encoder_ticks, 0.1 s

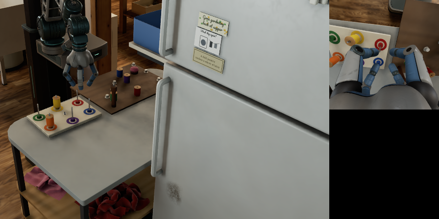R joints 61 -47 15 104 0 61 -67, 503 -232 118, 0 0 -100, 60 80 0, 46, tips 0 -32 158, 33 0 158, 0 32 157, -32 0 157. Torso joints 530. Camera 1808 -1103 988, -57 62 -54, 70 71 7
2737,1511,2219,3228,2053,2744,1287,46,0,-32,158,33,0,158,0,32,157,-32,0,157,530

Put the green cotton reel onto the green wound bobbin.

2692,1504,2202,3175,2052,2819,1249,46,0,-33,157,33,0,158,0,32,157,-33,0,157,530
